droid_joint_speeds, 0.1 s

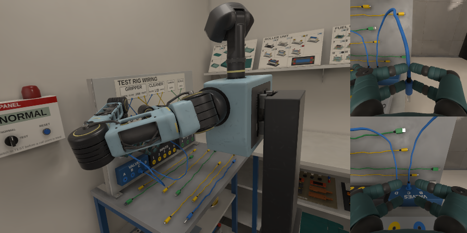R joints 69 3 -74 75 63 -96 -23, 483 51 203, 5 0 -100, 0 100 0, 20, tips 19 -18 109, 19 18 109, -19 18 109, -19 -18 109. L joints 72 56 -69 113 83 -99 -36, 443 223 269, 0 0 -100, -1 100 0, 0, tips 19 8 109, 19 -8 107, -19 -11 107, -19 13 107. Torso joints 861. Base. Camera -187 670 602, 60 -77 -23, -80 -60 -8

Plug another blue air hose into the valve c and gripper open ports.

[0.07, 0.42, 0.22, 0.60, 0.27, -0.36, 0.13, 0.83, 0.000, 0.000, 0.000, 0.000, 0.000, 0.000, 0.000, 0.000, 0.000, 0.000, 0.000, 0.000, 0.00, -0.15, -0.04, -0.07, -0.06, 0.01, 0.07, 1.00, 0.000, 0.000, 0.000, 0.000, 0.000, 0.000, 0.000, 0.000, 0.000, 0.000, 0.000, 0.000, 0.001, 0.000, 0.000, 0.00]
